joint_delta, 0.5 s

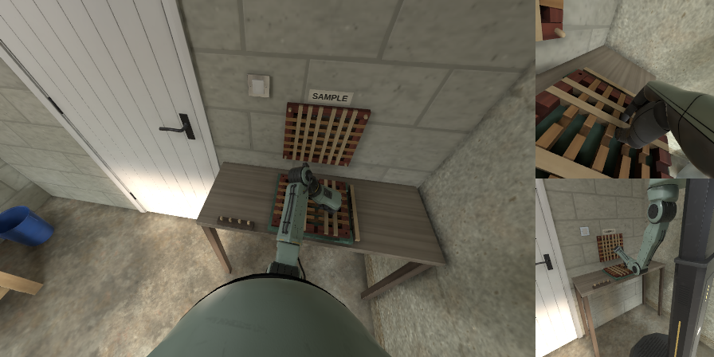R joints 12 21 91 -41 -101 81, 601 -246 42, 11 -8 -99, -22 -97 6, 7, tips 20 39 149, 21 75 150, 9 54 76, -14 52 68. Torso joints 619. Base. Head 1 49. Camera 108 2 796, 65 1 -76, 2 -100 0

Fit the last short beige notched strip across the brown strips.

R542532522496476414501t500498500i500500500m500498509r500497511 B500500500 E500501
